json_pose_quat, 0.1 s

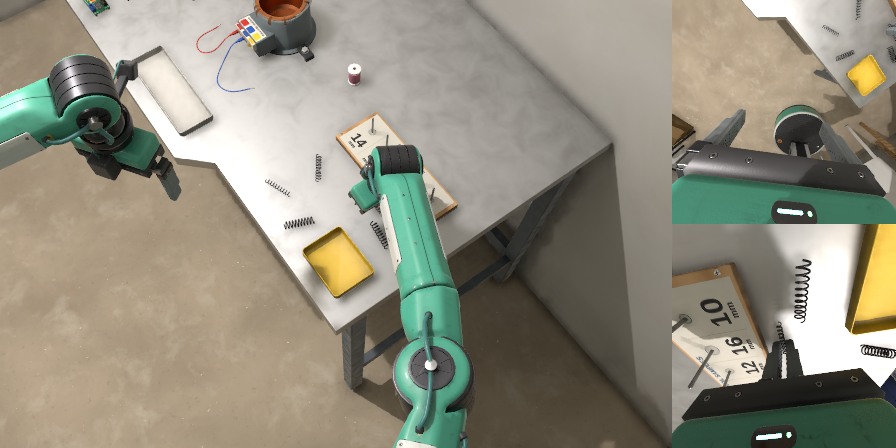R 828 -8 14, 15 22 -96, -83 56 0, 7. L 601 289 294, 0 0 -100, 0 -100 0, 110. Camera 277 -171 1131, 39 17 -91, 36 -93 -2
{"right": {"position": [0.828, -0.008, 0.014], "rotation": [0.118, -0.465, 0.875, 0.063], "gripper": 0.007}, "left": {"position": [0.601, 0.289, 0.294], "rotation": [0.000, 1.000, 0.000, -0.001], "gripper": 0.110}}

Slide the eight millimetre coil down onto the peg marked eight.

{"right": {"position": [0.828, -0.008, 0.013], "rotation": [0.119, -0.465, 0.875, 0.063], "gripper": 0.005}, "left": {"rotation": [0.000, 1.000, 0.000, 0.000]}}
